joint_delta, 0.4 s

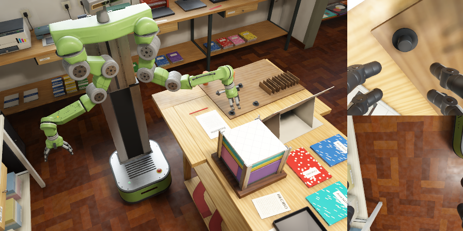R joints 80 -68 92 59 154 90 -17, 128 -473 806, 2 -14 -99, 0 99 -14, 126, tips 18 -74 147, 18 74 147, -18 74 147, -18 -74 147. L joints 57 -12 68 56 35 -112 -50, 352 627 945, 17 30 -94, -88 48 0, 56, tips 19 36 146, 18 -36 146, -18 -36 146, -18 36 146. Torso joints 744. Base. Camera 1333 -159 2070, -67 25 -70, 40 91 -6

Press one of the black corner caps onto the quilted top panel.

Rt500500500i500500500m500500500r500500500 L498496483504485526489483t500490500i500510500m500510500r500490500 B500500500
